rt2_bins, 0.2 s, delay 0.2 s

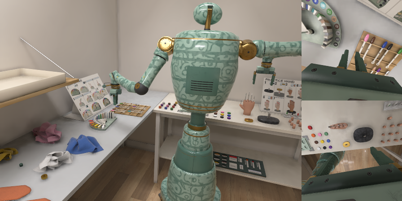R 319 -439 292, 0 0 -100, 0 -100 0, 110. L 93 626 101, 0 2 -100, 100 6 0, 21. Base. Camera -1342 18 654, 92 21 -32, 23 -97 2

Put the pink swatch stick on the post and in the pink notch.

0 128 128 128 128 128 128 0 133 127 114 129 127 124 206 128 128 128
